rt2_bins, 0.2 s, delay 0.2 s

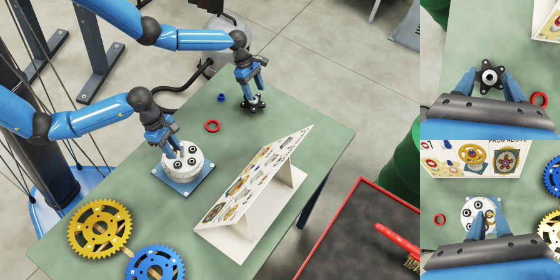R 552 83 1073, 43 4 -90, 8 -100 -1, 25. L 627 528 971, 47 -9 -88, -19 -98 0, 60. Base. Camera 1013 -506 2179, -28 50 -82, 86 51 1

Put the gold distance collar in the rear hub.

0 127 139 123 127 128 133 255 128 128 128 128 128 128 93 128 128 128
